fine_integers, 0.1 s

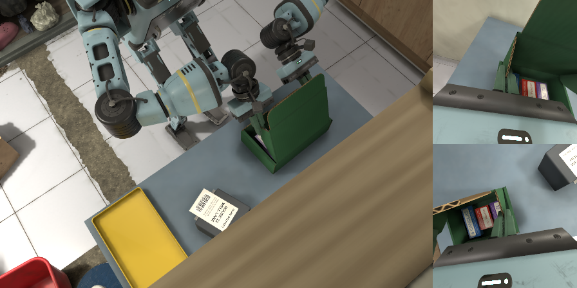R 574 -116 934, 49 -5 -87, -14 -99 -2, 2. L 595 87 916, 87 -4 -50, -3 -100 2, 2. Base. Camera 891 -486 1914, -34 23 -91, 66 75 -6
57448,-11550,93363,30151,-2209,7896,209,59466,8730,91619,26874,-259,15555,230,0,0,0

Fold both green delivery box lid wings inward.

55952,-11468,91527,29078,-1658,10776,12,58323,9012,89505,25062,-586,17990,0,14,9,1
